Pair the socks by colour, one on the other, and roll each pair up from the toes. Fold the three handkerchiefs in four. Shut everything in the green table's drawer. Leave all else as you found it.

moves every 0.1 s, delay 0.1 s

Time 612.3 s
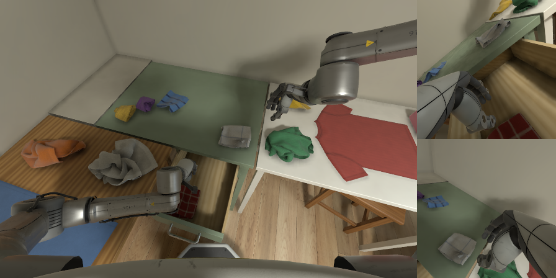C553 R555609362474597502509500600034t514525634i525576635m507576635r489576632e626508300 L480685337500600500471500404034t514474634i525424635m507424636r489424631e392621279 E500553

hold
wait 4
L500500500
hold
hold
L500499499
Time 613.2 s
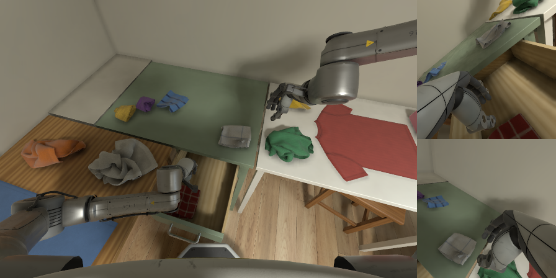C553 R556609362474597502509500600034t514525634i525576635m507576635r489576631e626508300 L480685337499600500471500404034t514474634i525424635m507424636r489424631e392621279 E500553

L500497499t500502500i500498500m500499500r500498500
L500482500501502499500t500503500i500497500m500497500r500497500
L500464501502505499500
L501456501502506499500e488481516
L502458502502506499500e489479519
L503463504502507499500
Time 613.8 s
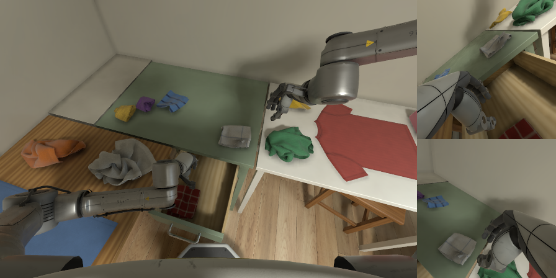C553 R556609362474597502509500600034t514525634i525576635m507576635r489576632e626508300 L481671338501600503464503407040t514477634i525422635m507421636r489421631e387614284 E500553

L503467505502508499500
L503473506502510499500
L503476508503513498500
L503479510503515496500
L504480513503516496500
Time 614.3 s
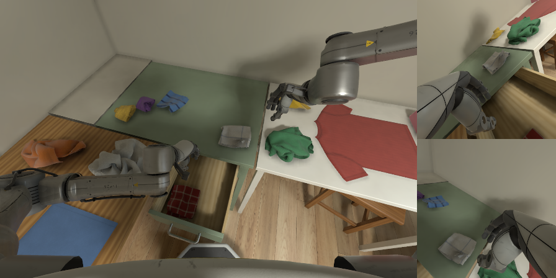C553 R556609362474597502509500600034t514525634i525576635m507576635r489576632e626508300 L483656342505600507447508415040t514477634i525421635m507421636r489421631e382604291 E500553

L505481516503516496500
L505483518502516496500
L506484520502516496500
L506485521503515496500
L506486521503515496500
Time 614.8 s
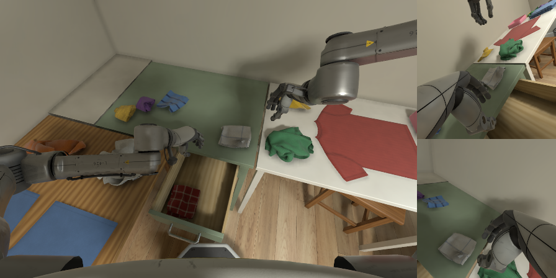C553 R556609362474597502509500600034t514525634i525576635m507576635r489576631e626508300 L486647352514599509426516435040t514477634i525421635m507421636r489421631e379590300 E500553

L506487521503516496500
L507488522503516496500
L507489522503515496500e511458529
L507490520503515497500e515452531
L507491519503516497500
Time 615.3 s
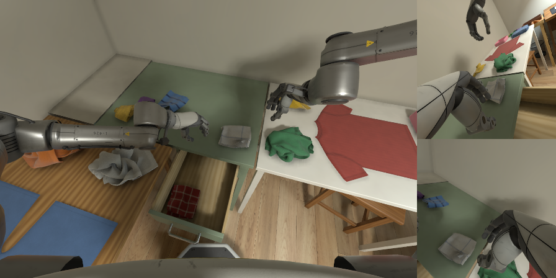C553 R556609362474597502509500600034t514525634i525576635m507576635r489576632e627508300 L491641363523597509412525460040t514477634i525421635m507421636r489421631e382570314 E500553

L508493518501515496500
L507493519500514495500
L505492521500513495500
L503491521501513496500
L504492518500515496500
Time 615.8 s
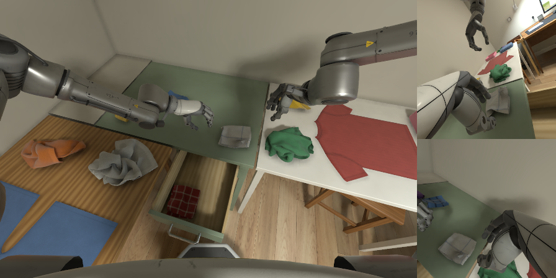C553 R555609362474597502509500600034t514525634i525576635m507576635r489576631e626508300 L495637374533594504407533485040t514477634i525421635m507421636r489421631e407537331 E500553

L505495517499515496500e541504514
L505496517499515496500e532517510
L505497517500514495500e526527508
L506497517500514495500e526535507
L506498517500514495500e527542504
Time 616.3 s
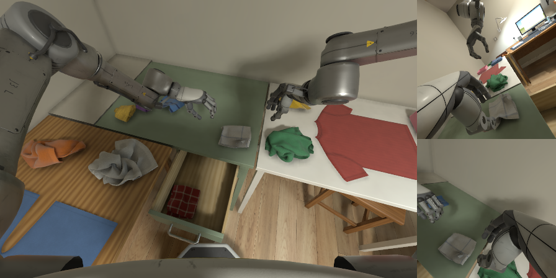C553 R556609362474597502509500600034t514525634i525576635m507576635r489576632e626508300 L498635384540591494409541510040t514477634i525421635m507421636r489421631e423544336 E500553

L506498517500514495500e531551501
L505499517500513495500e538562496
L504499510500509497500e532554494
Le517530496
hold
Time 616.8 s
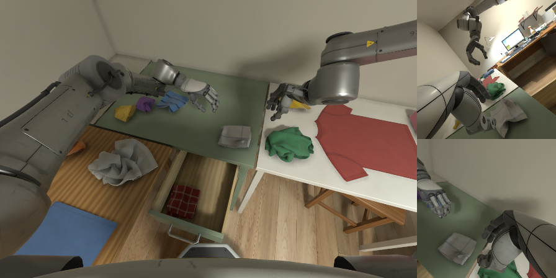C553 R555609362474597502509500600034t514525634i525576635m507576635r489576632e626508299 L501634392544588484417547530040t514477634i525421635m507421636r489421631e436565335 E500553

hold
hold
hold
hold
L498498496
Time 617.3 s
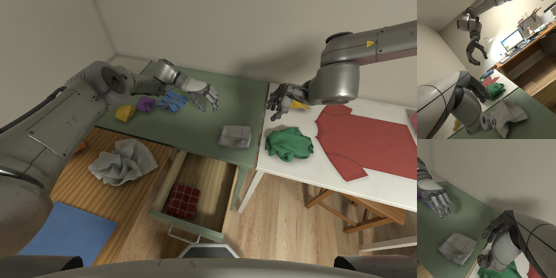C553 R555609362474597502509500600034t514525634i525576635m507576635r489576632e626508300 L501634392544588485417547529040t514477634i525421635m507421636r489421631e436566335 E500553

hold
hold
hold
hold
R499500499 L499500497
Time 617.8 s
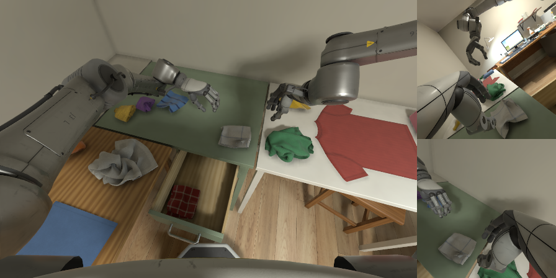C553 R555609362474597502509500600034t514525634i525576635m507576635r489576632e626508300 L501634392544588485417547529040t514477634i525421635m507421636r489421631e436565336 E500553

R499504499e498506503 L499504497e505513499
R499511499e498513503 L499511497e505520499
R499519499e498520503 L499518497e505528498
R499524499e498524505 L499524498e507535497
R499523499e498524504 L499523498e507532498
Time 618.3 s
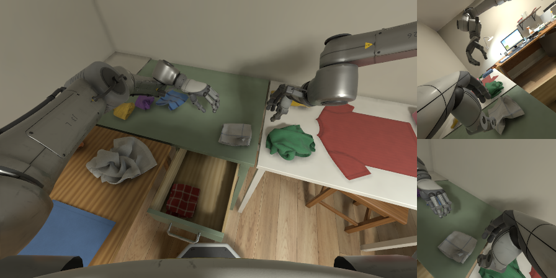C553 R555611362474597502508500600034t514525634i525576635m507576635r489576632e626509301 L501636392544588485417547529040t514477634i525421635m507421636r489421631e437567335 E500553

R499520498e498521502 L499519497e504527499
R499519498e498521502 L499517497e503526499
R499518498e498521502 L498518496e503526499
R499518499e498520503 L499518497e504526499
R499518499e498520503 L499517498e504526499
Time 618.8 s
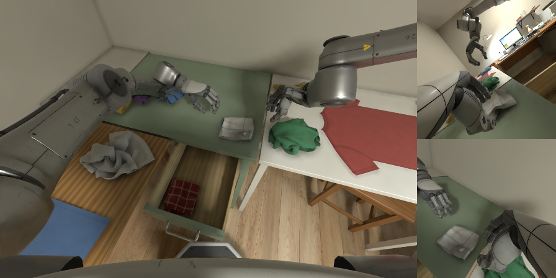C553 R555611362474597502509500600034t514525634i525576635m507576635r489576632e626509301 L501636392544588485417547529040t514477634i525421635m507421636r489421631e437567335 E500553

R499518499e498520502 L499517497e503525499
R499514499e498517500 L499513497e501519500
R499507499e498511499 L499506497e500512501
L499500497
hold
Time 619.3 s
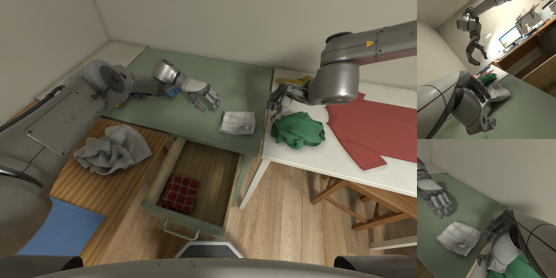C553 R556609362474597502509500600034t514525634i525576635m507576635r489576631e626508299 L501634392544588485417547529040t514477634i525421635m507421636r489421631e436564336 E500553

hold
hold
L506503494500497499500
L513505491499494498500e491502499
R499499498 L515505490499493497500e488506498
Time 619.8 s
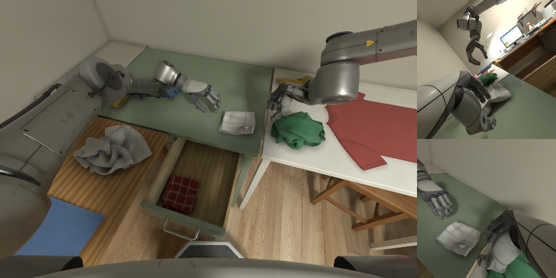C553 R555609362474597502509500600034t514525634i525576635m507576635r489576632e626508300 L504635390546588486416548525040t514477634i525421635m507421636r489421631e433563336 E500553

L516505490499493497500e489509497
L516505492500493497500
L516506493500494498500
L516507494500496498500
L517507494500498499500
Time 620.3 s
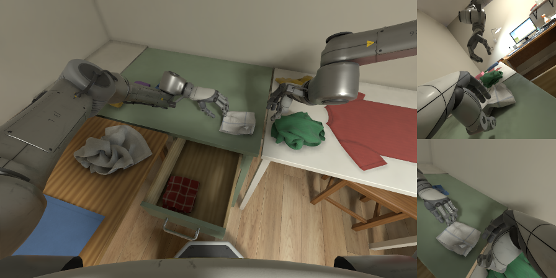C553 R555609362474597502509500600034t514525634i525576635m507576635r489576632e626508300 L513639387551586490416552516040t514477634i525421635m507421636r489421631e429566335 E500553

L517506495
L516505496
L514503496
L512500496
L512500495
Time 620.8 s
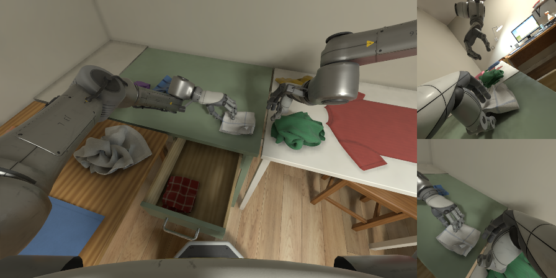C553 R555609362474597502509500600034t514525634i525576635m507576635r489576632e626508300 L521641386551586491416551515039t514476634i525421635m507421636r489421631e434568335 E500553

L511500496
L506500497t500501501
L502500498
Lt500502501
hold
Lt500499500i500502500m500503500r500501500
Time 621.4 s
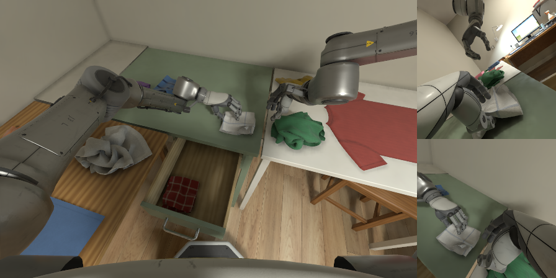C553 R555609362474597502509500600034t514525634i525576635m507576635r489576632e626508300 L525641385551586491416551515038t514476634i525421635m507421636r489421631e436569335 E500553

L500500498t501495500i500505500m500506500r500505500
L500499498i500505500
L499497499t501496500i500505500m500506500r500505500
L498496499t501496500i500505500m500506500r500505500
Lt501496500i500505500m500506500r500505500
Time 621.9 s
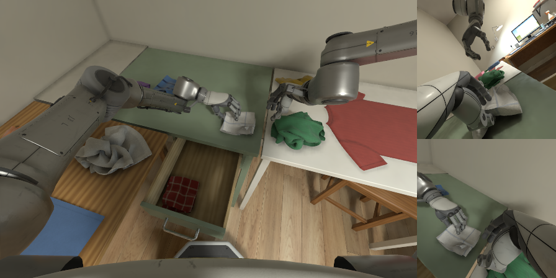C553 R555609362474597502509500600034t514525634i525576635m507576635r489576631e626508300 L525641385551586491416552515024t515470634i525429636m507430636r489428631e436568335 E500553

L498497498t501496500i500505500m500506500r500505500
Lt501496500i500505500m500506500r500505500
L498498499t501496500i500505500m500506500r500505500
L497500499t501496500i500506500m500506499r500505500
L496501499t501496500i500506500m500506499r500505500
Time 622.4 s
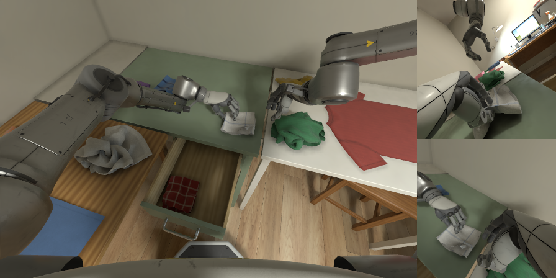C553 R555609362474597502509500600034t514525634i525576635m507576635r489576632e626508300 L524641385551586491416552515009t516464634i525437636m507440636r489436631e435568335 E500553

L496501499t501496500i500506500m500506500r500505500
L496500499t501496500i500506500m500505500r500505500
L496500499t501495500i500506500m500505500r500505500
L496500499t501495500i500507499m500505500r500505500
L497500499t501494499r500505500
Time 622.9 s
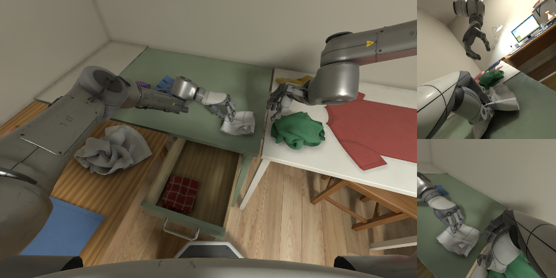C553 R555609362474597502509500600034t514525634i525576635m507576635r489576632e626508300 L523642385551586491416552515000t517461635i526445636m507445637r489444631e435569335 E500553

L497500499t501490497i498506498m499505497r500505500
Lt503475490i496513494m499510494r500503500
Lt505462482i494521490m498514492
Lt506458478i493523488m498515491
Lt506459479i493522489m496514492
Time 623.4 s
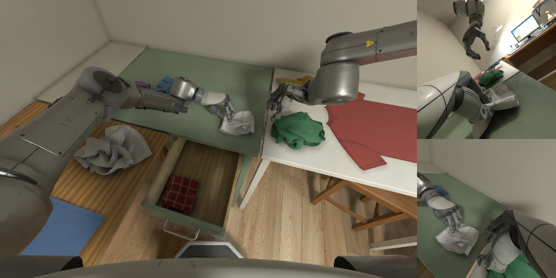C553 R555609362474597502509500600034t514525634i525576635m507576635r489576631e626508300 L522642386551586491416552515000t517459635i525447636m509446637r489449631e435569335 E500553

Lt506459478
Lt506459478i493523488
L501494498500500501500t506459478m496515492
L503488497501500504500t506459478
L504483496501499506500t506459478
L505481495501499506500t506459478
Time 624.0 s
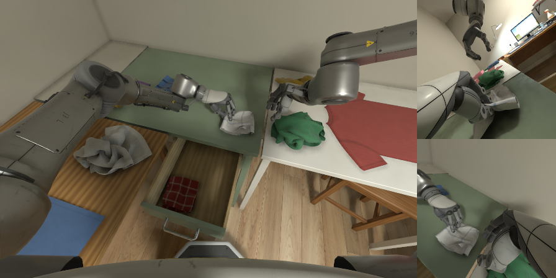C553 R555609362474597502509500600034t514525634i525576635m507576635r489576632e626508300 L523638385546588492413547515000t517458635i526447636m505448636r489449631e434563336 E500553

L504480496501499506500t505459478
L504480496501499506500t505459478
L504479496501498507500t505459478e504471503
L504477495501496508500t505460478e503466502
L505475494501495508500t505460478e503465501
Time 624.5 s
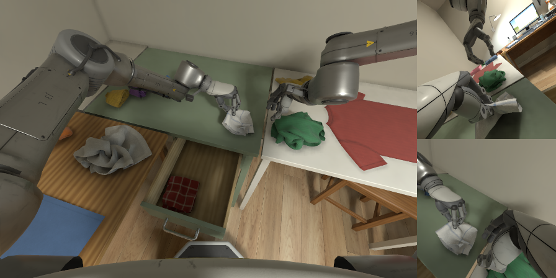C553 R555609362474597502509500600034t514525634i525576635m507576635r489576632e626508300 L526628383535593495407536512000t517458635i526446636m505448636r489449631e433547338 E500553

L504475493501494508500t505460479
L502477493501494508500t505460479
L502478493501494509500t505460479
L501480493500492508500t505460479
L498482494500490507500t505460479
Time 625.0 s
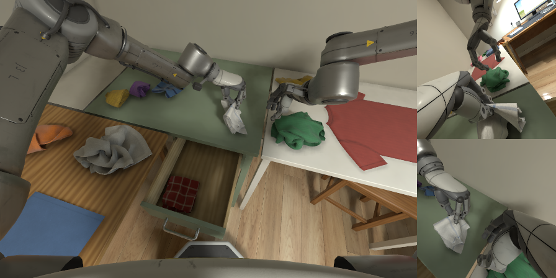C553 R555609362474597502509500600034t514525634i525576635m507576635r489576632e626508300 L527617381521598500402521501000t517458635i526446636m505448636r489449631e434528336 E500553

L496484493499490506500t505460479
L496485492499490506500t505460479
L496486492499489506500t505460479
L496486492499489506500t505460479
L494488492499489506500t505460479
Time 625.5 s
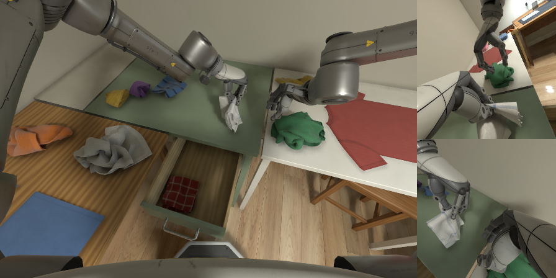C553 R555609362474597502508500600034t514525634i525576635m507576635r489576632e626508300 L525609377510600501402510481000t517458635i526446636m505448636r489449631e435513333 E500553

L493490491500489506500t505460479
L494493493500492504500t505460479
Lt505460479
L498499498t505460479
L499500499500500500500t505460479
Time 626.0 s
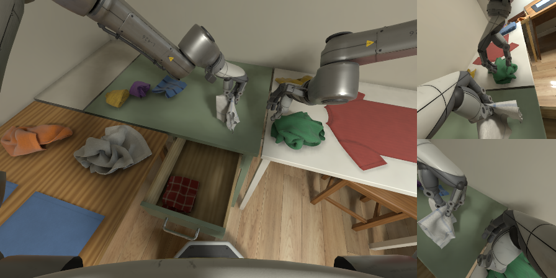C553 R555609362474597502509500600034t514525634i525576635m507576635r489576631e626508300 L523607375504600501405504470000t517458635i526446636m505448636r489449631e437506331 E500553

Lt505460479
Lt505460479
Lt505460479
Lt505460479
Lt505460479
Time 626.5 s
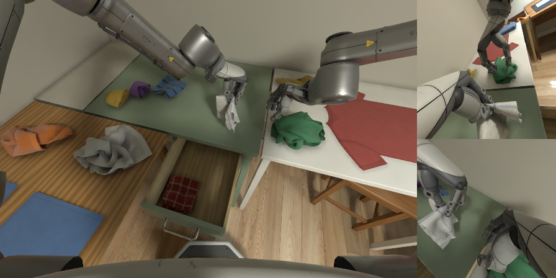C553 R555609362474597502509500600034t514525634i525576635m507576635r489576631e626508300 L523607375504600501405504470000t517458635i526446636m505448636r489449631e437506330 E500553

Lt505460479
Lt505460479
Lt505460479
Lt505460479
Lt505460479
Lt505460479
Lt505460479
Lt505460479
L498499495499498501500t505460479
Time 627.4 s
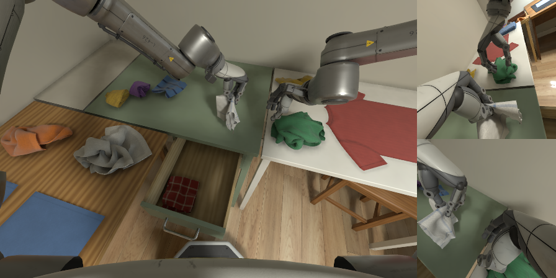C553 R555609362474597502509500600034t514525634i525576635m507576635r489576632e626508300 L523607375504600501405504470000t517458635i526446636m505448636r489449631e437506330 E500553

L495499484498494502500t505460479
L492499475498490504500t505460479
L491500470498488505500t505460479
L491500470497488505500t505460479
L491501471497488505500t505460479
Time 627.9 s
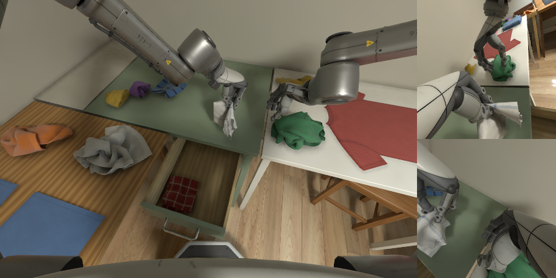C553 R555609362474597502508500600034t514525634i525576635m507576635r489576632e626508300 L520607365498600498410497456000t517457635i526446636m505448636r489449631e436498327 E500553

L490502471497488505500t505460479
L491503471497488505500t505461479
L491503471496488505500t505461479
L491503471496488505500t505461479
L491503470497488505500t505461479
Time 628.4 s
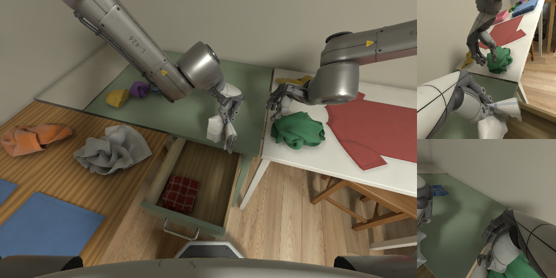C553 R555609362474597502509500600034t514525634i525576635m507576635r489576632e626508300 L515609350491599490423487438000t517457634i526446636m505448636r489449631e439492324 E500553

L491504471497488505500t505461479
L491505471497488504500t505461479
L491506471497489503500t505461479e509497498
L491507472496491503500t505461479e508499500
L491510472496491503500t505461479e506504503
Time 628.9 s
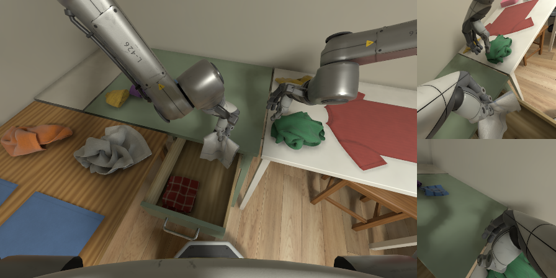C553 R555609362474597502509500600034t514525634i525576635m507576635r489576631e626508300 L510612334487598482439478424000t517457634i526446636m505448636r489449631e442490323 E500553

L491513471496491502500t505461479e504510506
L490516471497491502500t505461479e504514508
L490517472497490502500t505461479e505517509
L491519472496490502500t505461479e506520511
L491521472496491502500t505461479e507523512
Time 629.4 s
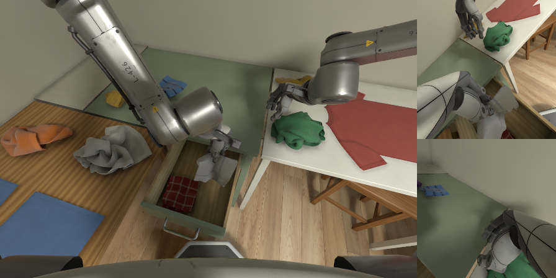C553 R555609362474597502509500600034t514525634i525576635m507576635r489576631e626508300 L506619319487596474455471416000t517457634i526445636m505448636r489449631e444498327 E500553

L491522472496491502500t505461479e507526512
L491524472496491502500t505461479e508529512
L491525472497491502500t505461479e508532512
L492522475497492502500t505461479e507530510
L495512485498495501500t505461479e504517505
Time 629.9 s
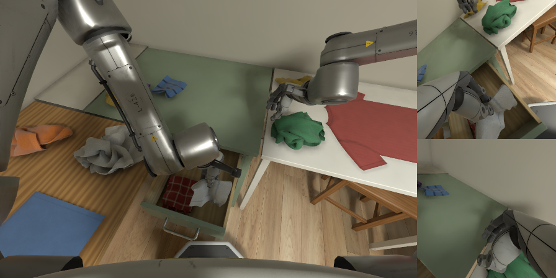C553 R555609362474597502509500600034t514525634i525576635m507576635r489576632e626508300 L501632305489593465470464412000t517457634i526445636m505448636r489449631e448513333 E500553

Lt505461479
Lt505461479
Lt505461479
Lt505461479
Lt505461479
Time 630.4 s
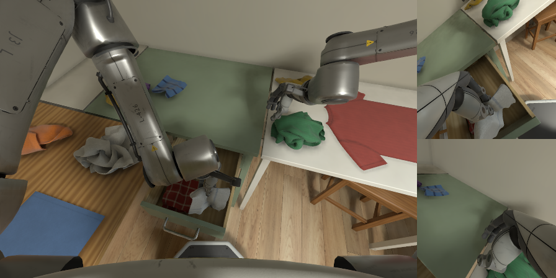C553 R555609362474597502509500600034t514525634i525576635m507576635r489576632e626508300 L501634303489593464473462411000t517457634i526445636m505448636r489449631e448514334 E500553

L499500500t505461479
L499500501t505461479
Lt505461479
Lt505461479
Lt505461479
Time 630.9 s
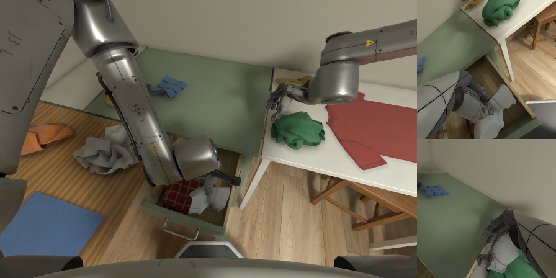C553 R555609362474597502509500600034t514525634i525576635m507576635r489576631e626508300 L501634303489593464473462411000t517457634i526445636m505448636r489449631e448514334 E500553

Lt505461479
Lt505461479
Lt505461479
Lt505461479
Lt505461479
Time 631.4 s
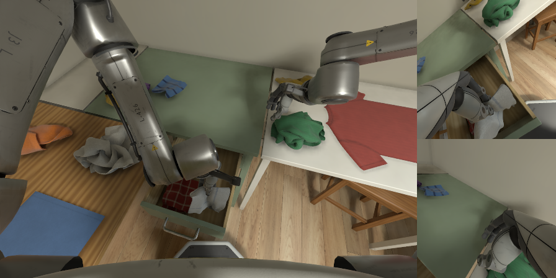C553 R555609362474597502509500600034t514525634i525576635m507576635r489576632e626508300 L501634303489593464473462411000t517457634i526445636m505448636r489449631e448514334 E500553

Lt505461479
Lt505461479
Lt505461479
Lt505461479
Lt505461479
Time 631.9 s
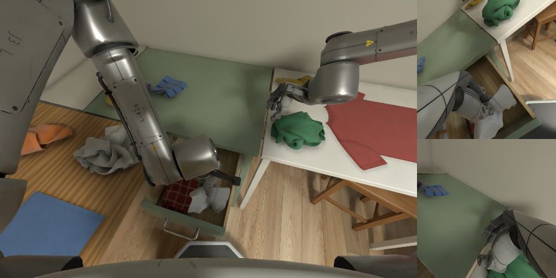C553 R555609362474597502509500600034t514525634i525576635m507576635r489576631e626508300 L501634303489593464473462411000t517457634i526445636m505448636r489449631e448514334 E500553

L499501499t505461479
L498512496499503500500t505461479
L497524493498506501500t505461479
L496529491497507501500t505461479
L496527490497507501500t505461479e506525505
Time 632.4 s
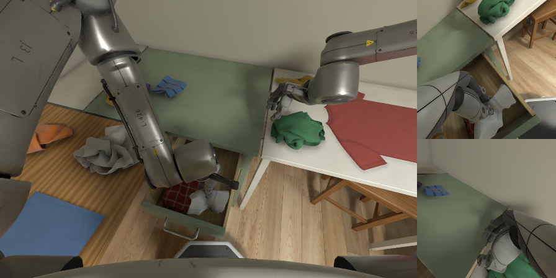C553 R555609362474597502509500600034t514525634i525576635m507576635r489576631e626508300 L500641301486592463468460414000t517457634i526445636m505448636r489449631e449523336 E500553

L495522488497505501500t505461479
L495519485497502501500t505461479
L495516485497500501500t505461479
L496515488497500501500t505461479
L498514495498500501500t505461479
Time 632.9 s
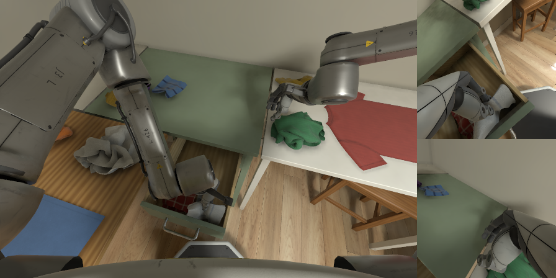C553 R555609362474597502509500600034t514525634i525576635m507576635r489576631e626508300 L498652295482589458465455418000t517457634i526445636m505448636r489449631e451535338 E500553

L500513501498500501500t505461479
L501513505t505461479e497511501
L502514509t505461479e490516502
L503515512499500500500t505461479e489518501
L504515515t505461479e491516501
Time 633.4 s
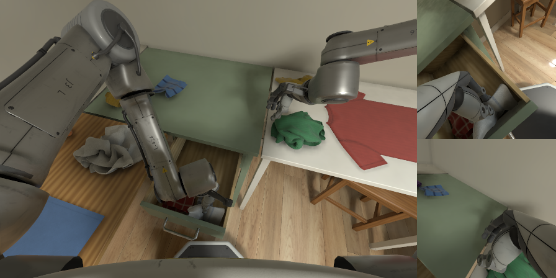C553 R555608362474597502509500600034t514525634i525576635m507576635r489576632e626507300 L498659297481588456465452420000t517457634i526445636m505448636r489449631e448542338 E500553

L504516517499499500500t505461479e492518500
L505517520t505461479e494515500
L506517521500500500500t505461479e498511500
L506518520t505461479e499516499
L505517519t505461479e494518499
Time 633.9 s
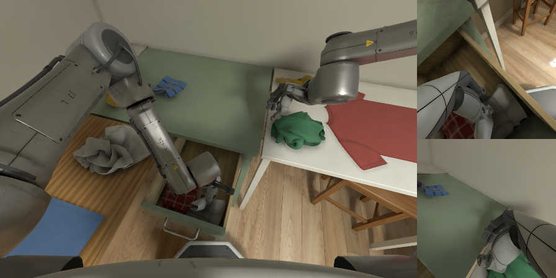C553 R555609362474597502509500600034t514525634i525576635m507576635r489576631e626508300 L502669307480586454466450421000t517457634i526445636m505448636r489449631e446550338 E500553

L504516518t505461479e495516499
L504513518t505461479e501511499
L505511516t505461479e504508499
L505509514t505461479e499509499
L504507512t505461479e495514498
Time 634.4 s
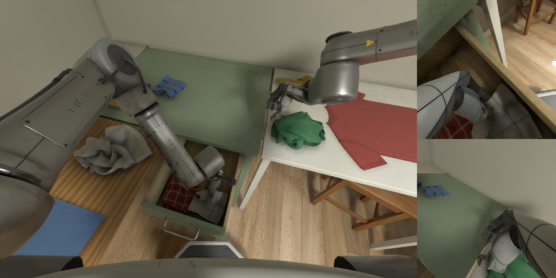C553 R555609362474597502509500600034t514525634i525576635m507576635r489576631e626508300 L504677317480587454466450421000t517457634i526445636m505448636r489449631e446556337 E500553

L501504508t505461479e494510499
Lt505461479e496506499
Lt505461479
Lt505461479
Lt505461479
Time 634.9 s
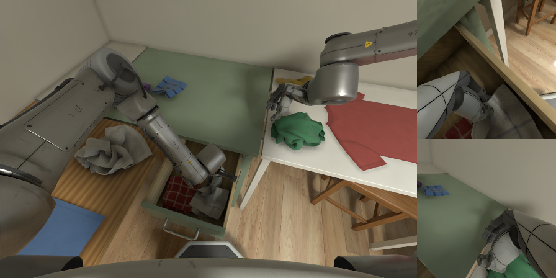C553 R555610362474597502509500600034t514525634i525576635m507576635r489576632e626508300 L505679320481587454466450420000t517457634i526445636m505448636r489449631e444560337 E500553

Lt505461479
L499499499t505461479
L499499499501500500500t505463481i493523489m500512493r500499500
L499499498504500498500t502478489i496511494m501501496r500492501
L499498498508500497500t499503498i499491500m500486499r500486501
L498498499511500495500t497518500i500482500m499480499r500474502
